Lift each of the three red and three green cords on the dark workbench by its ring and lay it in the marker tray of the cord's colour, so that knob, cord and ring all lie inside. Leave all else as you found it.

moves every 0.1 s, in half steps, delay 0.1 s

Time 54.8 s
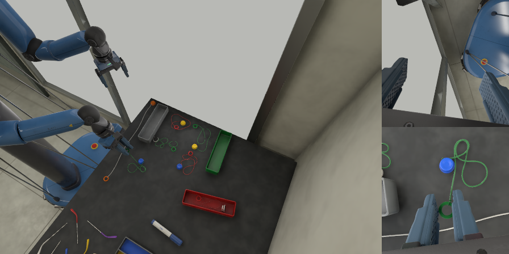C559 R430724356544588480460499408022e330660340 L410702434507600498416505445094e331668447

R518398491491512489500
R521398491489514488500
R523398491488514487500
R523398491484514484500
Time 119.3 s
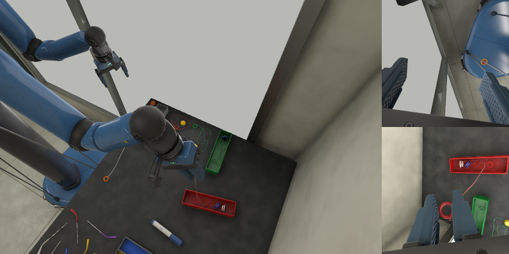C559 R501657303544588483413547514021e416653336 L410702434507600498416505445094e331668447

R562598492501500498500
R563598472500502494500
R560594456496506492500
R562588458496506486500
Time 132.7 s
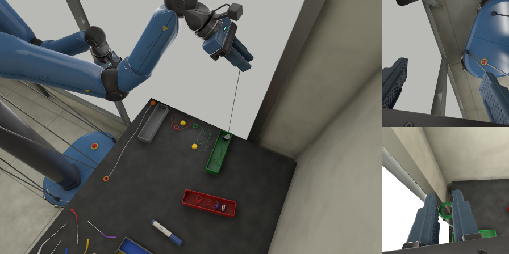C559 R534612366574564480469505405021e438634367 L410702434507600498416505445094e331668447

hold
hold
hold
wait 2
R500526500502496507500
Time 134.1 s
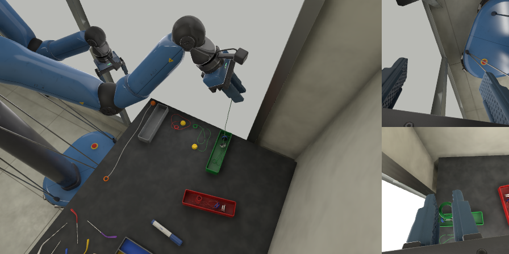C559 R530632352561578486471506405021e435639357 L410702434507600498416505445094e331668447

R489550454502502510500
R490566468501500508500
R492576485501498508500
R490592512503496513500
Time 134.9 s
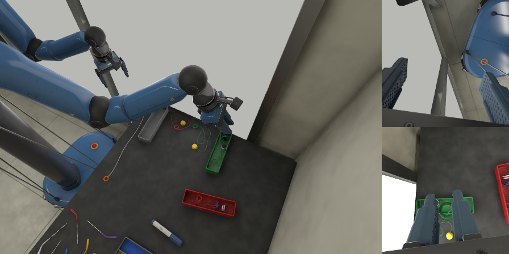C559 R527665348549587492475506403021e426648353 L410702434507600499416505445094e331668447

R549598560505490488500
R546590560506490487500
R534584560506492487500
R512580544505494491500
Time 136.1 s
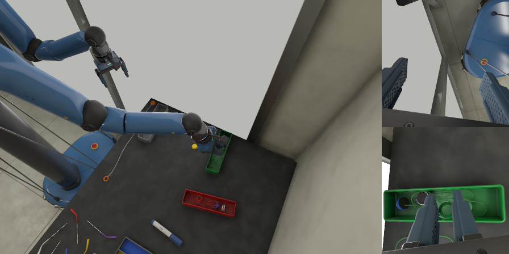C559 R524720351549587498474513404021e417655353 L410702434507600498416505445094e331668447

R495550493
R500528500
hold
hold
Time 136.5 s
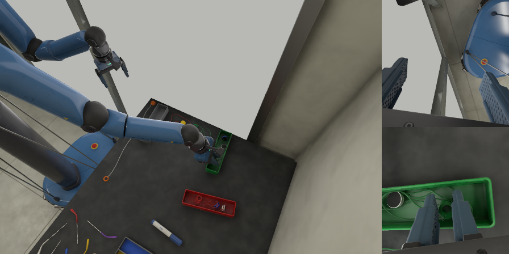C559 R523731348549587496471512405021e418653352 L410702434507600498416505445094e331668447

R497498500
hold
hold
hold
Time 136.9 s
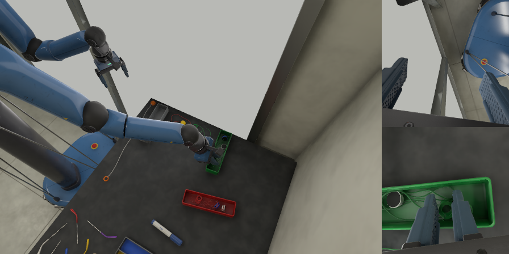C559 R522731348549587496471512405021e418654352 L410702434507600498416505445094e331668447

hold
hold
hold
R500500500500500500513
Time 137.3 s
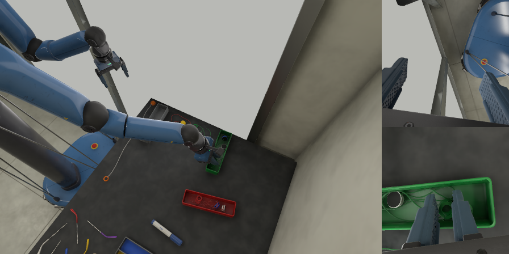C559 R522731348549587496471512405021e418654352 L410702434507600498416505445094e331668447

hold
hold
R500498500
hold
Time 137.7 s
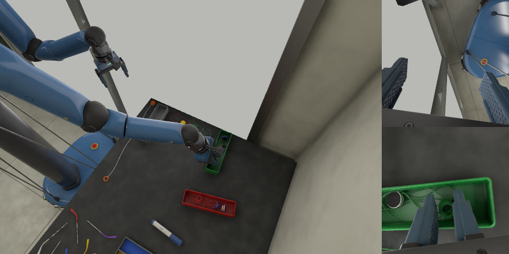C559 R522731348549587496471512405031e418653352 L410702434507600498416505445094e331668447

hold
R500494500
R500468500
R497442503
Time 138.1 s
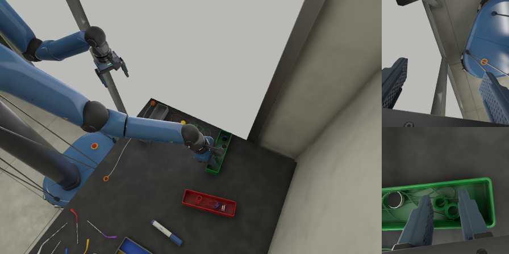C559 R522730348549587496471512405034e418654352 L410702434507600498416505445094e331668447

R487434518498500499500
R476440538497498500500
R464456561496496499500
R454472579496494499500
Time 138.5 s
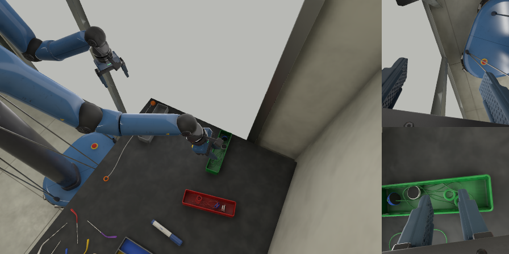C559 R520717352549587495471511405034e412658354 L410702434507600499416505445094e331668447

R449488588494494500500
R448498590494494500500
R448508590496492499500
R449514588496492499500
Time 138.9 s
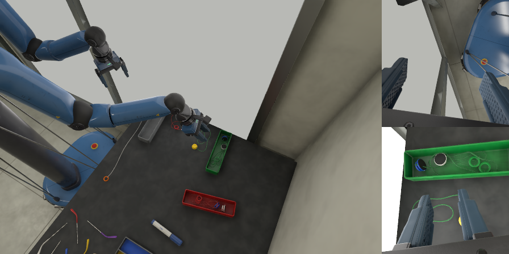C559 R509714370550587494476507403034e401662360 L410702434507600498416505445094e331668447

R450522584493490499500
R454528576493490499500
R465530560494492498500
R477528540496494499500
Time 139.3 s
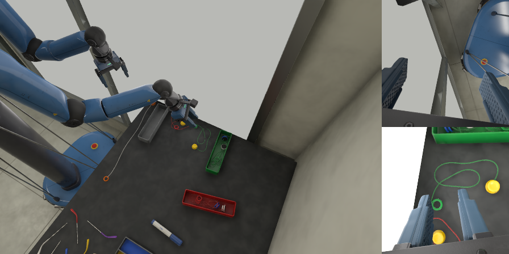C559 R498718389551586493482502402034e394665364 L410702434507600499416505445094e331668447

R489516519497496500500
hold
hold
hold
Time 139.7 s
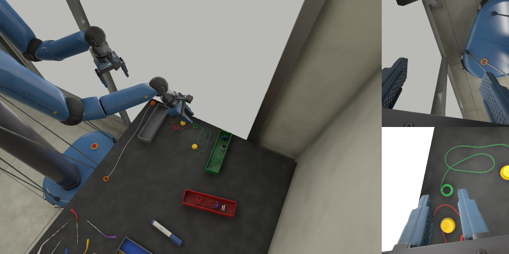C559 R495722394552585492485500401034e392665365 L410702434507600498416505445094e331668447

hold
hold
hold
hold
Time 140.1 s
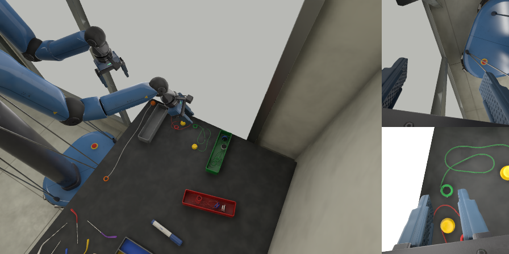C559 R495722394552585492485500401034e392665365 L410702434507600498416505445094e331668447

hold
hold
hold
hold
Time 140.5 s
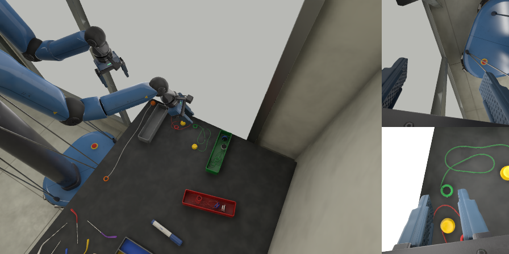C559 R495722394552585492485500401034e392665365 L410702434507600498416505445094e331668447

hold
hold
hold
hold
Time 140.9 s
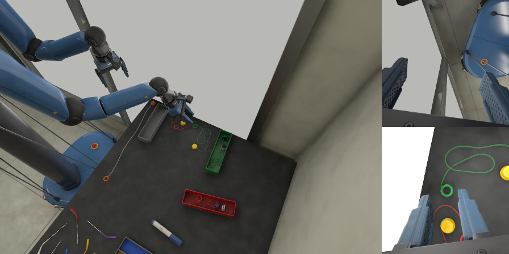C559 R495722394552585492485500401034e392665365 L410702434507600498416505445094e331668447

hold
hold
hold
hold
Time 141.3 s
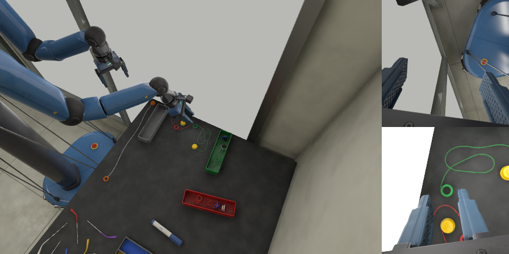C559 R495722394552585492485500401034e392665365 L410702434507600498416505445094e331668447

hold
hold
hold
hold
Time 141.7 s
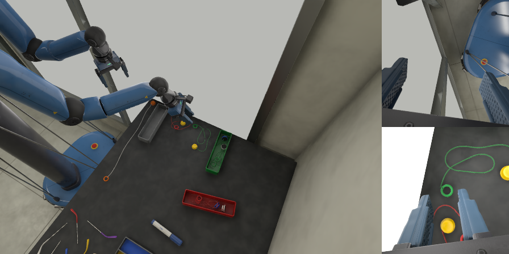C559 R495722394552585492485500401034e392665365 L410702434507600498416505445094e331668447

hold
hold
hold
hold
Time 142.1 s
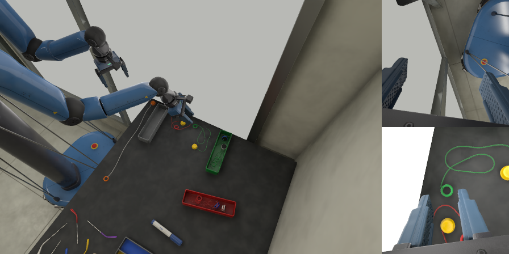C559 R495722394552585492485500401034e392665365 L410702434507600498416505445094e331668447

hold
hold
hold
hold
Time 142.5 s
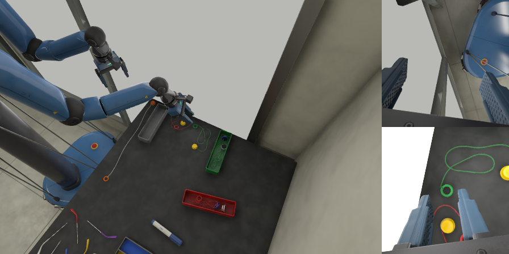C559 R495722394552585492485500401034e392665365 L410702434507600498416505445094e331668447

hold
R517516499500496500500
R532534496500490500500
R535546496500488500500
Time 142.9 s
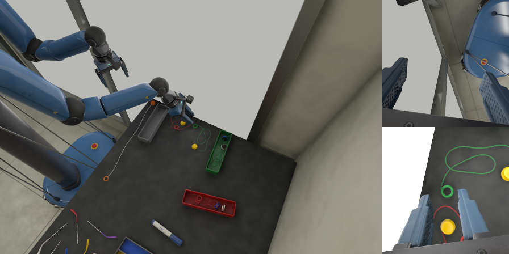C559 R497723394552585493487500401034e394664366 L410702434507600498416505445094e331668447

R529548496501490498500
R515538497501494498500
R504524498
R500510500
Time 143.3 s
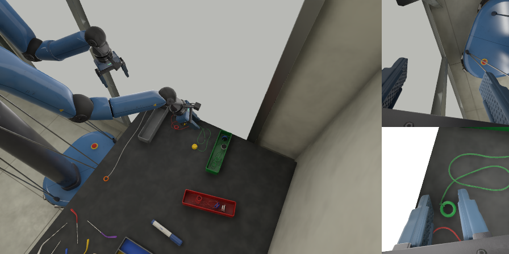C559 R503733393552585497494500400034e400662367 L411702434507600498416505445094e331668447

hold
hold
R498500499500500500478
hold
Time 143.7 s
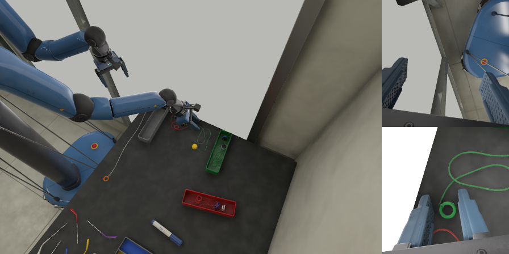C559 R503734393553585497494500400034e401662367 L410702434507600498416505445094e331668447

R500500500
hold
hold
hold
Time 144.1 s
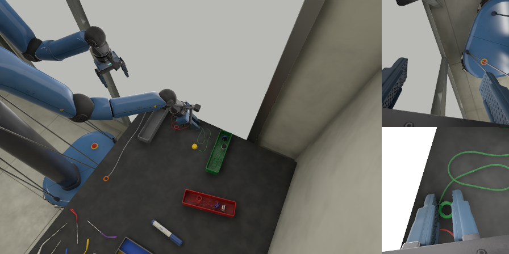C559 R503735393553585497494501400021e401662367 L410702434507600498416505445094e331668447

hold
hold
R498480499502500501500
R500456494503500503500
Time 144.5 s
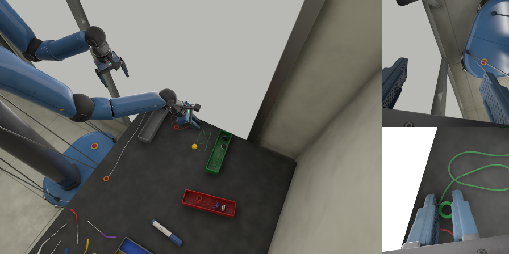C559 R503735393553585497494500400021e401662367 L410702434507600498416505445094e331668447

R499430486502502501500
R497414479502504501500
R496404471502504501500
R496400465502504501500
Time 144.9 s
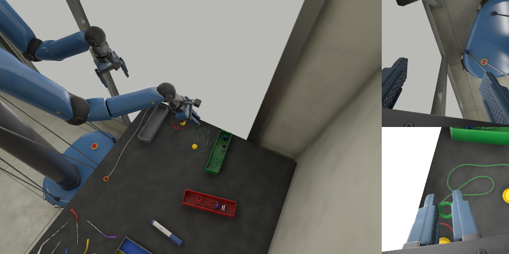C559 R503720390552586498492502400021e397663365 L410702434507600498416505445094e331668447

R495400459
R495400456499504502500
R496402455500504500500
R496402455500504500500
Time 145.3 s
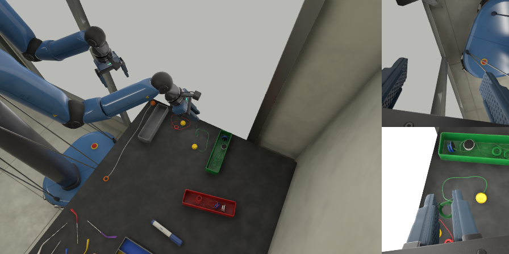C559 R501698382551586497490503401021e396664362 L410702434507600498416505445094e331668447

R495400459500504497500
R497398461500504494500
R497396463500504494500
R496396468501504493500
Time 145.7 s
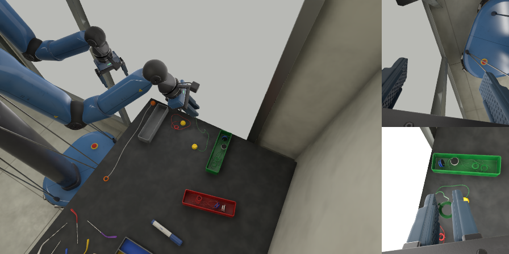C559 R500676373553584497487504401021e399663360 L410702434507600498416505445094e331668447

R496396471501504490500
R498394475500504487500
R498392480503504484500
R499396486504504483500
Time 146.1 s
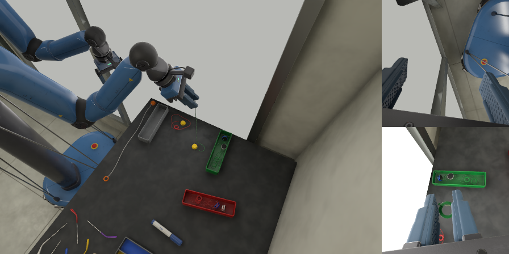C559 R499653366560580496485506401021e406660360 L410702434507600498416505445094e331668447

R499412492503502484500
R501430496502502488500
R511440496502502488500
R524442494502502488500
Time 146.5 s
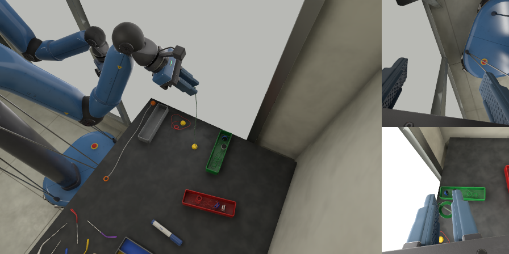C559 R499633364568573496484510402021e414656360 L410702434507600498416505445094e331668447

R532442493502502491500
R538444492502502491500
R538448492501502493500
R538452492500504494500
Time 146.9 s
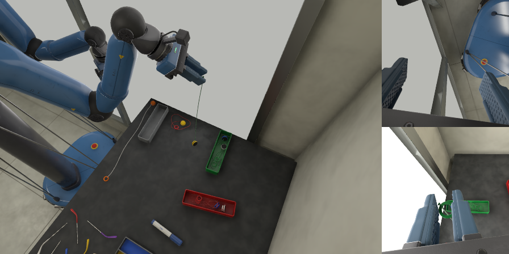C559 R506620363573568496483513402021e423650360 L410702434507600498416505445094e331668447

R538458492
R538468492499504502500
R538480492496506505500
R538492492496506507500
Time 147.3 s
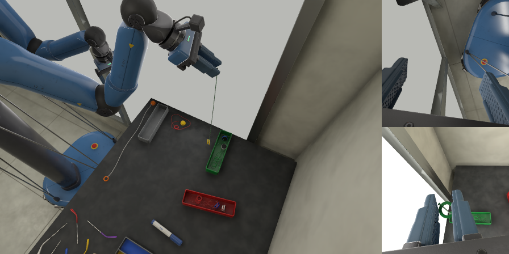C559 R514612361574567494481512403021e432642360 L410702434507600498416505445094e331668447

R539504494495504509500
R538512492495504509500
R532514493496504507500
R525512495496504505500
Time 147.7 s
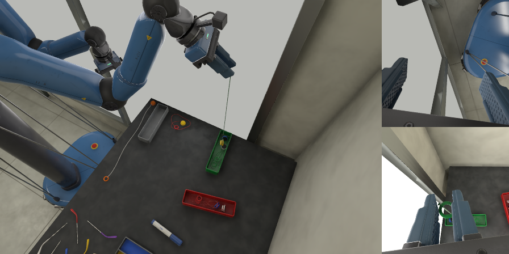C559 R523612359569571489476507403021e437636361 L410702434507600498416505445094e331668447

R515506497497502503500
hold
hold
R497500500
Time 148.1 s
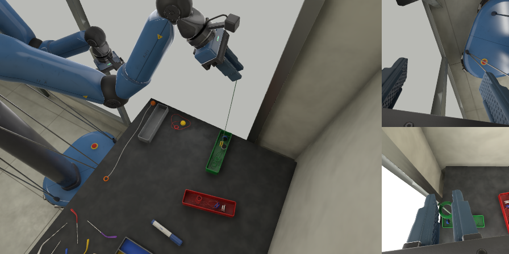C559 R527614358567573486475505403021e439634361 L410702434507600498416505445094e331668447

hold
hold
hold
hold
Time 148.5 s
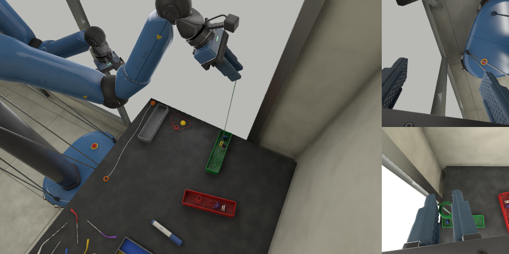C559 R527614358567573486475505403021e439634361 L410702434507600498416505445094e331668447

hold
hold
hold
hold
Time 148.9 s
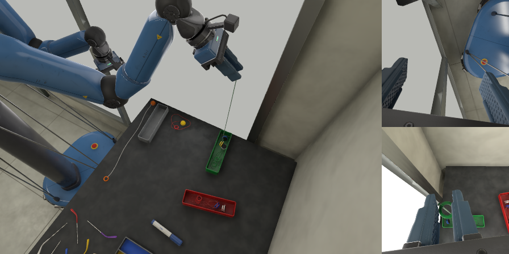C559 R527614358567573486475505403021e439634361 L410702434507600498416505445094e331668447

hold
hold
hold
hold
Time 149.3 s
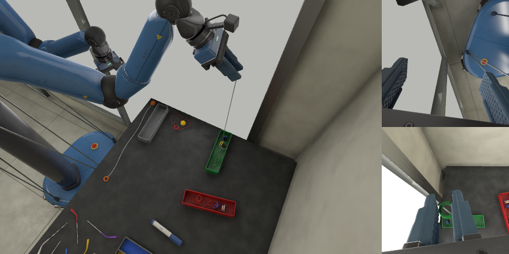C559 R527614358567573486475505403021e439634361 L410702434507600498416505445094e331668447

hold
hold
hold
hold
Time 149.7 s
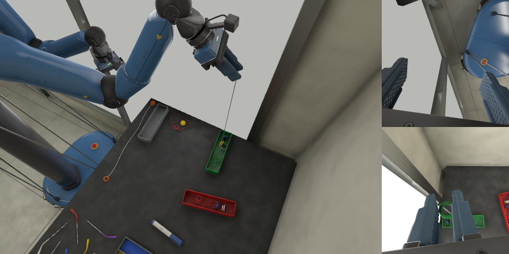C559 R527614358567573486475505403021e439634361 L410702434507600498416505445094e331668447

hold
hold
hold
hold
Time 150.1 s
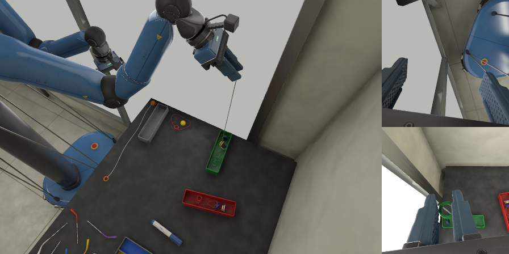C559 R527614358567573486475505403021e439634361 L410702434507600498416505445094e331668447

hold
hold
hold
hold
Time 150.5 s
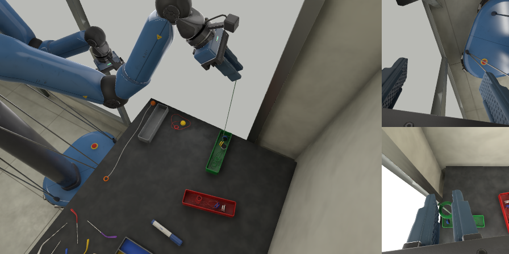C559 R527614358567573486475505403021e439634361 L410702434507600498416505445094e331668447

R500524500500498506500
R500550497504496511500
R496564489505498512500
R492564478505500512500
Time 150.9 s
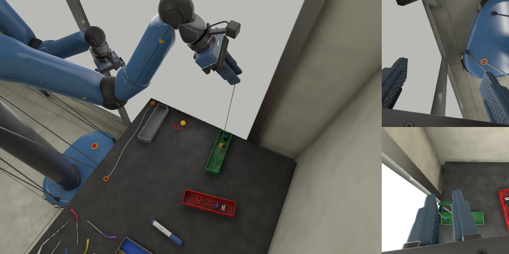C559 R527619358564576488476505403021e438636360 L410702434507600498416505445094e331668447

R488550461502504510500
R484534450502506507500
R487526450505506504500
R492528457503506503500
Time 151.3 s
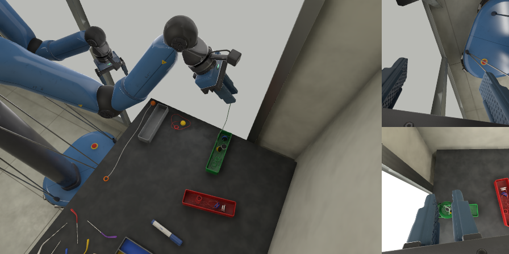C559 R525631351558581489473506404021e434640356 L410702434507600498416505445094e331668447

R495538462502504501500
R497548469500504503500
R495562478500502506500
R491576492501500508500
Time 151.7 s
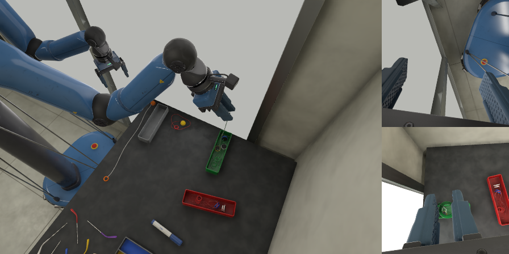C559 R523639342556582488470507405021e430644351 L410702434507600498416505445094e331668447

R483590520502496510500
R483598546504490511500
R500602560504486508500
R520604564502486504500
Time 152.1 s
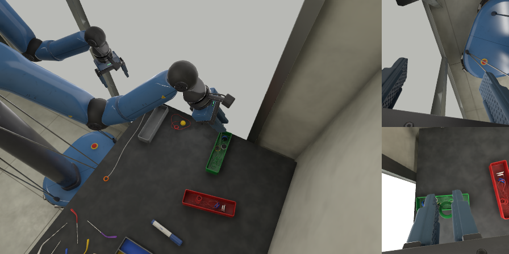C559 R521659346550586492473507404021e423650352 L410702434507600499416505445094e331668447

R538604561503488497500
R552602557504490493500
R553594558506490490500
R544586560505490488500
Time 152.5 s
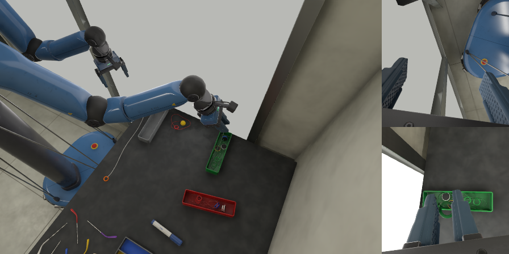C559 R528682359550586498481508402021e421651356 L410702434507600498416505445094e331668447

R518582544504494493500
R493576520504500498500
R473574485503506503500
R459572455502510507500
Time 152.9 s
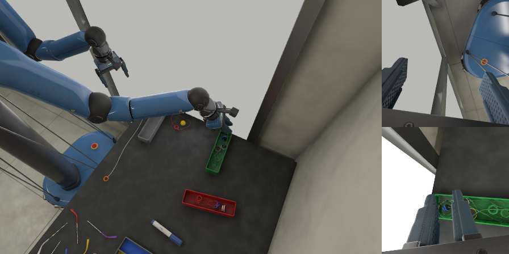C559 R533701368554584503486512402021e421651359 L411702434507600498416505445094e331668447

R457566427501514508500
R466560414499516507500
R478560427500514506500
R489560451500512503500
